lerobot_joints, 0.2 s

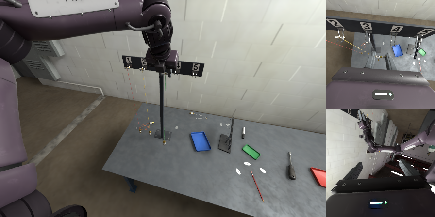R joints 57 60 40 142 -74 40 -64, 253 -147 862, 44 90 -7, -86 40 -30, 110. L joints 135 29 -114 90 -72 10 151, 618 143 643, 54 0 -84, 1 -100 0, 29. Torso joints 892. Base. Head 15 42. Camera 135 21 890, 71 20 -67, 26 -96 0
{"right_j1.pos": 56.9, "right_j2.pos": 59.5, "right_j3.pos": 39.6, "right_j4.pos": 141.8, "right_j5.pos": -73.8, "right_j6.pos": 40.0, "right_j7.pos": -64.3, "right_grip.pos": 100, "left_j1.pos": 134.6, "left_j2.pos": 29.1, "left_j3.pos": -113.9, "left_j4.pos": 90.1, "left_j5.pos": -72.1, "left_j6.pos": 10.2, "left_j7.pos": 150.8, "left_grip.pos": 26, "t1.pos": 892.4, "forward.pos": 0.0, "left.pos": 0.0, "turn_left.pos": 0.0, "pan.pos": 15.3, "tilt.pos": 42.3}

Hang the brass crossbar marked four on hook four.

{"right_j1.pos": 57.0, "right_j2.pos": 59.7, "right_j3.pos": 39.4, "right_j4.pos": 141.7, "right_j5.pos": -73.7, "right_j6.pos": 39.9, "right_j7.pos": -64.4, "right_grip.pos": 100, "left_j1.pos": 134.1, "left_j2.pos": 26.6, "left_j3.pos": -113.8, "left_j4.pos": 88.2, "left_j5.pos": -71.9, "left_j6.pos": 10.7, "left_j7.pos": 151.4, "left_grip.pos": 18, "t1.pos": 891.5, "forward.pos": 0.0, "left.pos": 0.0, "turn_left.pos": 0.0, "pan.pos": 15.3, "tilt.pos": 42.3}
